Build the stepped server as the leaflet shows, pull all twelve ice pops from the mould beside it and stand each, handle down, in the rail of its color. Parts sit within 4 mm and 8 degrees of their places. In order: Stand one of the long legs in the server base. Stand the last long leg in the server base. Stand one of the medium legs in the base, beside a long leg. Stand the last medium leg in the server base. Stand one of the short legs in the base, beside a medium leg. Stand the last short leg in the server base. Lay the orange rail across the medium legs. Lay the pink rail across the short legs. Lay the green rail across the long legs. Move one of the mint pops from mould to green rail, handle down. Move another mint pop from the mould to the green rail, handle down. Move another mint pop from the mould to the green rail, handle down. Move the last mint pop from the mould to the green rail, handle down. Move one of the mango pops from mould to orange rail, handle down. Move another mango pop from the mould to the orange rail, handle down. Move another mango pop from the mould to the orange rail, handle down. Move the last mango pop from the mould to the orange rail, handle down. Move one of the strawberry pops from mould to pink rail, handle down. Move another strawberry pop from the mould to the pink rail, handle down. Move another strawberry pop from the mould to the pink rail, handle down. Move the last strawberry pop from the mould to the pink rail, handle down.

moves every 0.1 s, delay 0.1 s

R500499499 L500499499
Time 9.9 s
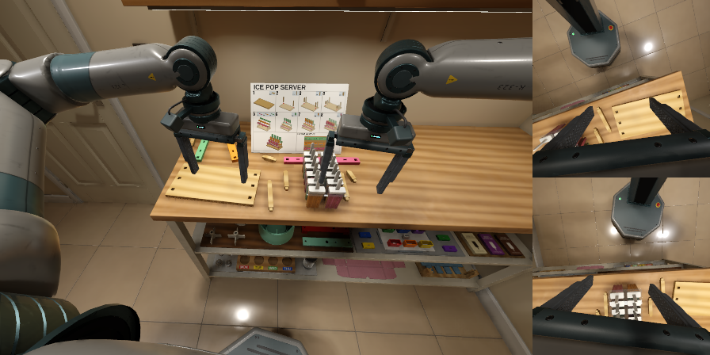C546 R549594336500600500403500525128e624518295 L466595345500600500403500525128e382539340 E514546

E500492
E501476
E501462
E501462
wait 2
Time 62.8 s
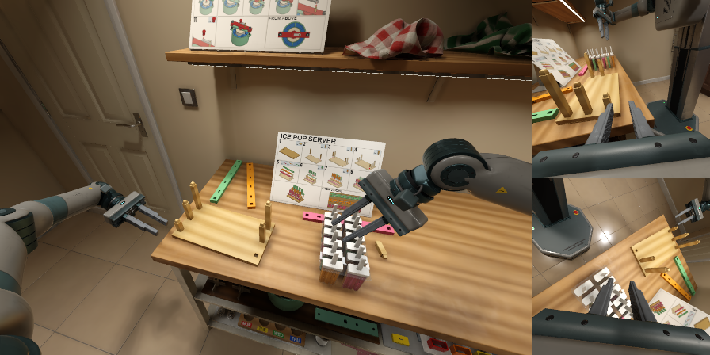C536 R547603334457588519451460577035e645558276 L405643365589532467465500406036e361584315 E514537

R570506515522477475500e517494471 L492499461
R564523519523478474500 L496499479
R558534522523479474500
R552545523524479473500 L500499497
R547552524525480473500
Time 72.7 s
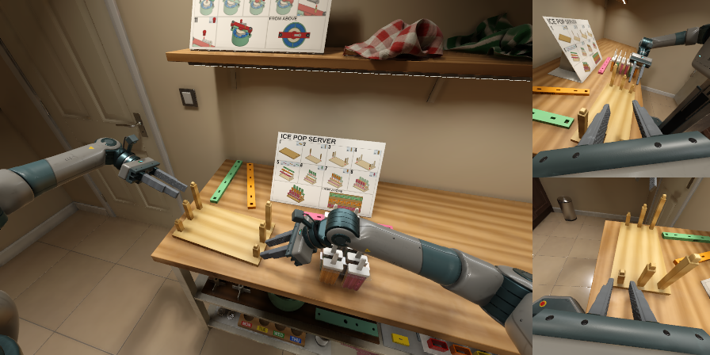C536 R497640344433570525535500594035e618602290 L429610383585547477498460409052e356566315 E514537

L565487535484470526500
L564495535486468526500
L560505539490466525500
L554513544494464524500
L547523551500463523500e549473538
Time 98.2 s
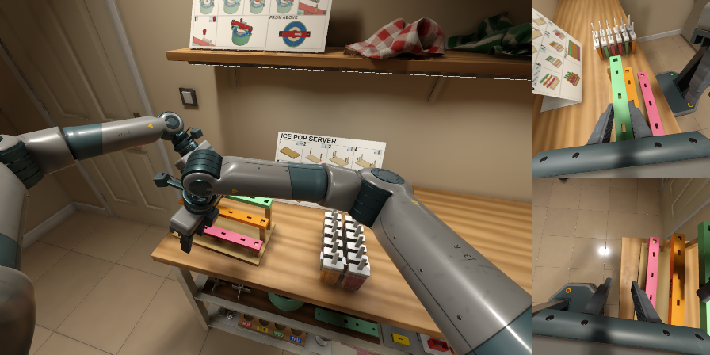C536 R447617336468594512535500594046e552566324 L464613381557579479465500406033e371551330 E514537

hold
hold
L503499504
L505499510
L507500514
L506500514
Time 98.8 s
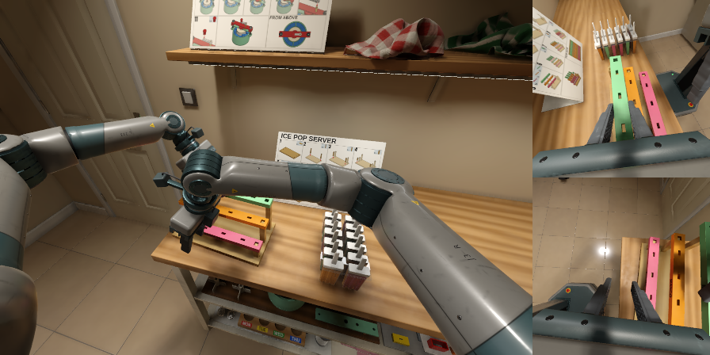C536 R447617336468594512535500594046e552566324 L465613383557579479465500406033e373551331 E514537

L505502510501501500500
L503503505
L502506502501500500500
L501508500
L501509499
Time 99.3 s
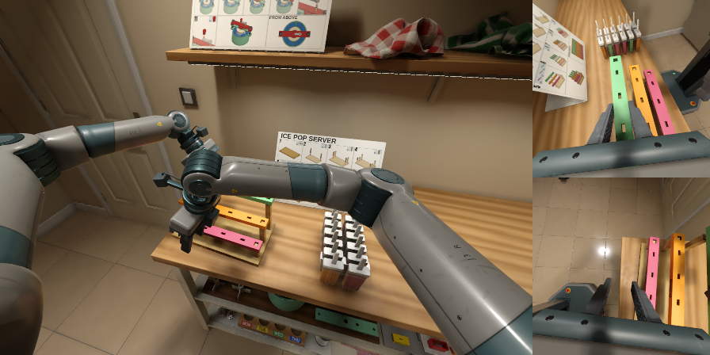C536 R447617336468594512535500594046e552566324 L467615387557579479465500406033e376552334 E514537

L501509498
hold
hold
L500500499
hold
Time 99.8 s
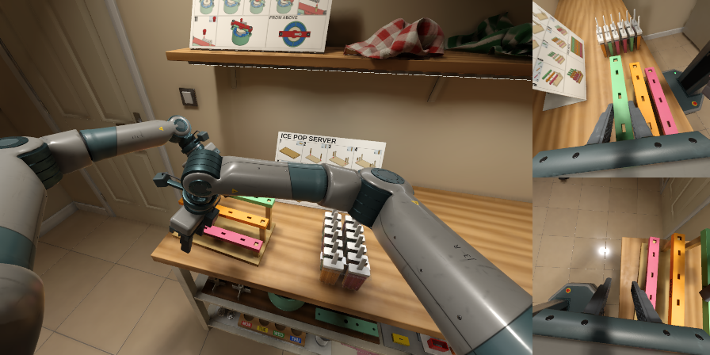C536 R447617336468594512535500594046e552566324 L467618387558579479465501406033e376554334 E514537

hold
R508498501500500500480 L500500499500500501513
R518497504 L500499499
R537495508500499499500 L500498499
R554494512500498499500 L500496499
R568492516 L498492499
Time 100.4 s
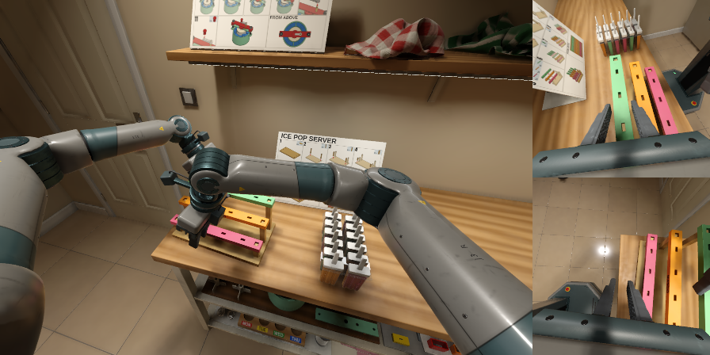C536 R452617337468594512535500594026e557566324 L467618387557579479465500406046e377554334 E514537

R576492518500498500500 L497487500
R579491518500498499500 L505483497501495499500
R580491518500497499500 L518481492502490499500e492489493
R579491518 L538483483504482498500e489488491
R580492519499498499500 L554483477506477497460e491484492
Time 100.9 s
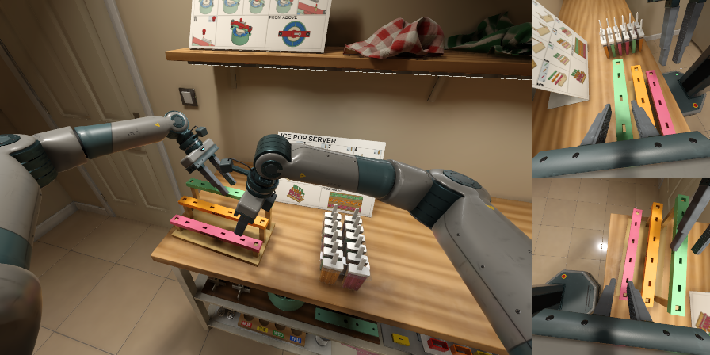C536 R482613345468594511532499595026e585565319 L467613387559579482469501405046e374551332 E514537

R580491519499498499500 L567487470506475496460
R580491519 L572488466505477496471e513476508
R579492519500498499500 L572492463503482496500e524474516
R578492519500498499500 L571494461502486496500e534474522
R578492519500498498500 L569498459501489495500e543482526
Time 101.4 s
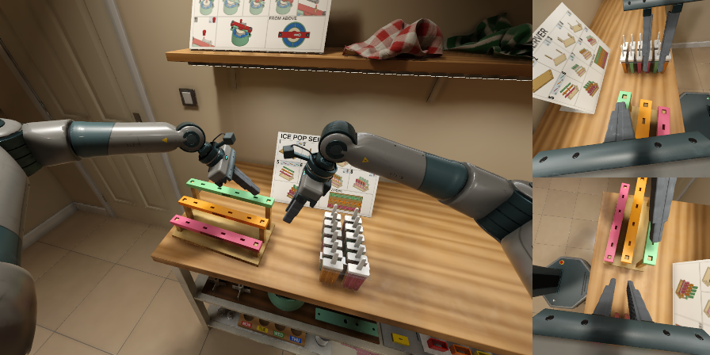C536 R516610354469595510529500596026e611564308 L493609375563577508502509400000e375542333 E514537

R576493518500498498500 L570500457500490495500e550494530
R567497516500498499500 L569500457499489495500e554505531
R555502513 L568500457498487496500e561518533
R536509507500499499500 L567500459497483495500e568525532
R519513503 L567499460496479494500e577529531
